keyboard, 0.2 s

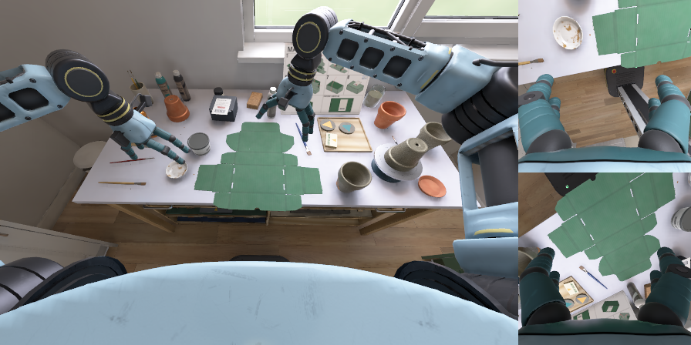R 74 365 378, -13 99 -4, -87 -10 48, 112, tips 19 -73 127, 19 76 125, -19 76 125, -19 -76 125. L -275 388 287, 13 99 0, 97 -13 -18, 112, tips 19 74 126, 19 -75 126, -19 -75 126, -19 75 126. Base. Head 1 59. Camera 1394, 0 86 51, 100 0 0

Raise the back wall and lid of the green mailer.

R> d27 f35 w11 k2 e14 j3 thumb 0 7 1 index 0 -6 2 middle 0 -7 2 ring 0 7 2 L> d24 f29 w30 i1 e5 l4 x2 thumb 0 -7 2 index 0 7 2 middle 0 7 2 ring 0 -7 2
